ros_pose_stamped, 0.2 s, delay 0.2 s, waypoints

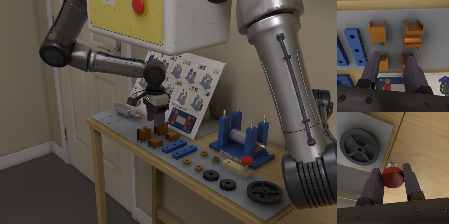R 273 -261 138, 0 1 -100, 50 -87 0, 34. L 232 277 93, 0 0 -100, 21 98 0, 41. Base. Camera -568 -680 668, 61 68 -40, 75 -67 1
right_pose: {position: {x: 0.2728, y: -0.2612, z: 0.1382}, orientation: {x: -0.967, y: -0.257, z: -0.002, w: 0.003}}
right_gripper: {position: 0.0342}
left_pose: {position: {x: 0.2319, y: 0.2773, z: 0.0931}, orientation: {x: 0.107, y: 0.994, z: 0.000, w: 0.001}}
left_gripper: {position: 0.0413}
base: {forward: 0.0000, left: 0.0000, turn_left: 0.000}

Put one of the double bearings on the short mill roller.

right_pose: {position: {x: 0.2727, y: -0.2610, z: 0.1385}, orientation: {x: -0.967, y: -0.257, z: 0.001, w: 0.000}}
right_gripper: {position: 0.0000}
left_pose: {position: {x: 0.2072, y: 0.3128, z: 0.0779}, orientation: {x: 0.009, y: 1.000, z: 0.000, w: 0.000}}
base: {forward: 0.0000, left: 0.0000, turn_left: -0.001}
